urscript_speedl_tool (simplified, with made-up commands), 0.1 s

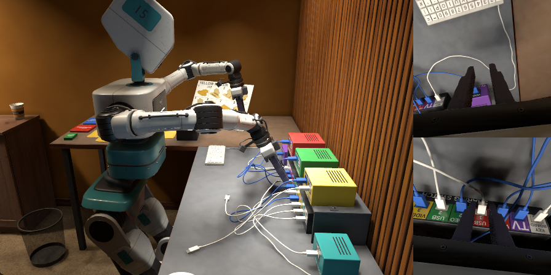R 297 577 1145, 51 86 -4, 9 0 100, 26. L 173 446 1518, 20 98 -4, 19 0 98, 30. Base. Camera 634, -1 33 94, 100 2 0

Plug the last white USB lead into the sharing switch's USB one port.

right: speedl(in_tool([0.018, -0.001, -0.156, 0.00, 0.00, 0.00]), a=5)
right: rq_move(204)
left: speedl(in_tool([0.000, 0.000, 0.000, 0.00, 0.00, 0.00]), a=5)
left: rq_move(196)
set_base([0.000, 0.000, 0.00])
